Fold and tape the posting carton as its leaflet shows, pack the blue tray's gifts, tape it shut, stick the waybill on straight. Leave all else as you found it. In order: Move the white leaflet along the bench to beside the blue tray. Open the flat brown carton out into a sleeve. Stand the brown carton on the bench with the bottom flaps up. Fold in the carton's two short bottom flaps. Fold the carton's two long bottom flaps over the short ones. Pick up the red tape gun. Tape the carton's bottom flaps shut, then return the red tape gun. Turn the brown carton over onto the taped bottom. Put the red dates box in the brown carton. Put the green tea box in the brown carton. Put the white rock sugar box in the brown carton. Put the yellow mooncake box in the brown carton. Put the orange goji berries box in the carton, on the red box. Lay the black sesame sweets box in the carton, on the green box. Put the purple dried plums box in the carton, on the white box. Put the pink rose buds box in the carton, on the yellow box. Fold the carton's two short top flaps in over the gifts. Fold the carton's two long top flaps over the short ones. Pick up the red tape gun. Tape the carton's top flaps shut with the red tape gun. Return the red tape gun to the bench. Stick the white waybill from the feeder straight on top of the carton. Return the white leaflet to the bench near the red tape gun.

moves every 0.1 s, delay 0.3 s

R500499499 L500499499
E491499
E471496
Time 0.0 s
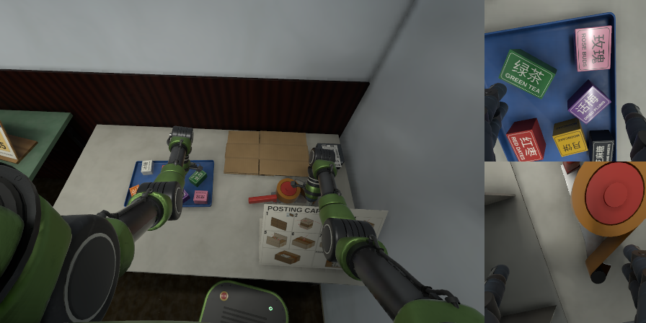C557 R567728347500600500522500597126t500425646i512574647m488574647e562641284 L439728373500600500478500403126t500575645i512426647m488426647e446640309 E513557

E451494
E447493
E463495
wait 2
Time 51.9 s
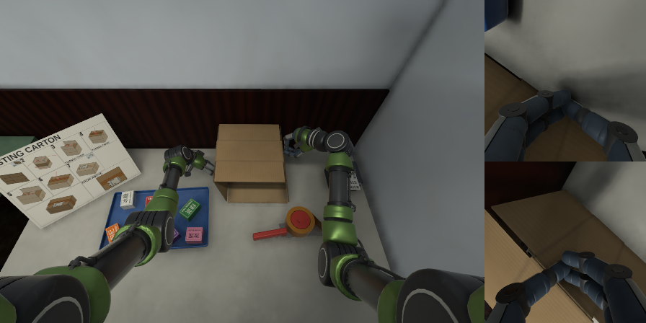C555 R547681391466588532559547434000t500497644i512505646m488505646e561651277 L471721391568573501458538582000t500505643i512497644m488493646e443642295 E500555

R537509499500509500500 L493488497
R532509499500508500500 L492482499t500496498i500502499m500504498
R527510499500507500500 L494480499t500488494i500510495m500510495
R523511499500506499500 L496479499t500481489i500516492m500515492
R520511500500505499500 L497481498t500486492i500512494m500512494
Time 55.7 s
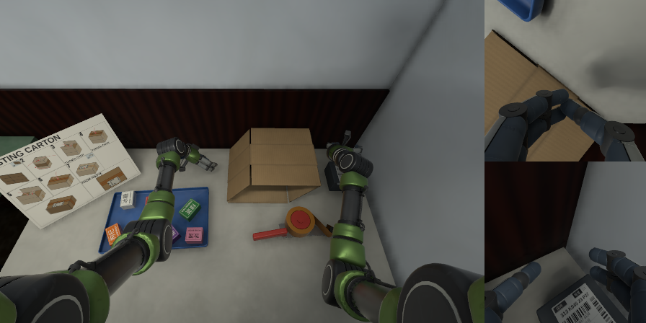C555 R607682395560544567580468449055t500463645i512535647m488536646e562655266 L467710390568573501458539582000t500504644i512495646m488495646e442645290 E500555

R520494508502492463500
R521496509501493463500
R522499509500493463500
R522501510500494463500
R521502511499495462500
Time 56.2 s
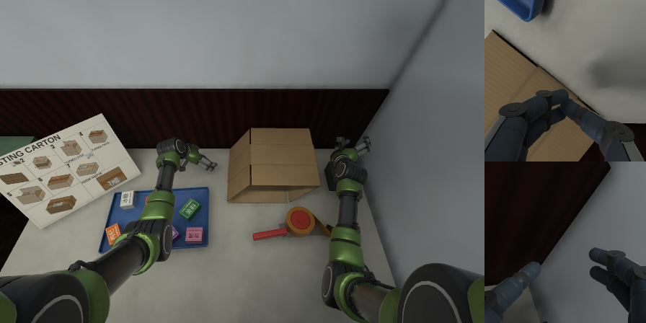C555 R615678398565508575559433456055t500463645i512535647m488536646e562655265 L467710390568573501458539582000t500503644i512495646m488495646e442645290 E500555

R518502511499496465500 L500499499
R512501510499497470500
R508500506499498479500
hold
Lt500498499
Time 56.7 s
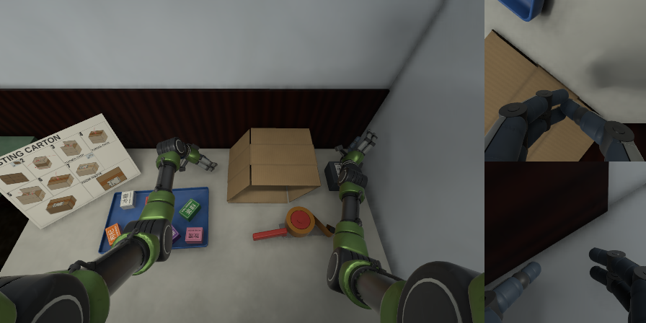C555 R623678403553474580517410460055t500463645i512535647m488536646e566652273 L467710390568573501458539582000t500503644i512495646m488495646e442645290 E500555

Lt500498500
R500499499500500500500
Lt500499500
hold
Lm500501499
R499498499 L500498499
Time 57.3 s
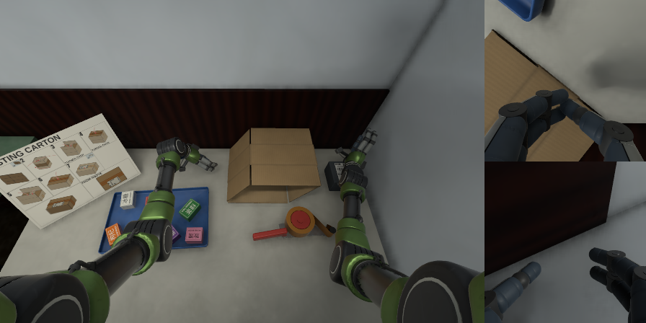C555 R625678405548467581505408460055t500463645i512535647m488536646e568651276 L467710390568573501458539582000t500503645i512495646m488495646e442645290 E500555

R499494499e501494502 L500494499e500494502
R499487499e501487502 L500487499e500486502
R500478499e501479502 L499478499e500479502
R500471498e500476500 L499471499e500475501
R500468498e500475500 L499469499e500474501
R500471498e500475501 L500471499e500474502
